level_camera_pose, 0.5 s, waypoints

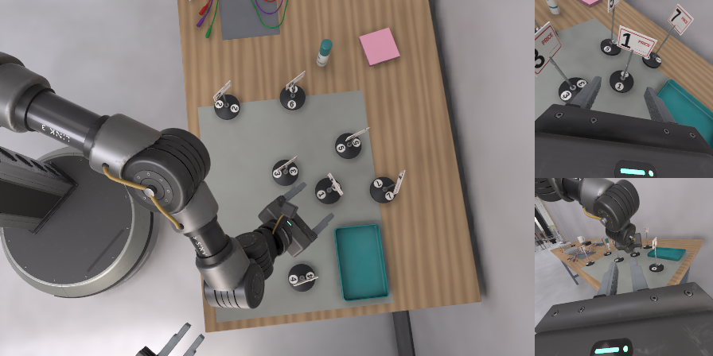R -141 882 -156, 63 0 78, 78 0 -63, 22. L 98 970 98, 62 57 54, 66 0 -75, 76. Camera 1037, 0 99 15, 100 0 0
R465720211563500578578500437022 L525743274562557554566500425076

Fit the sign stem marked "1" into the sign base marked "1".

L524743274
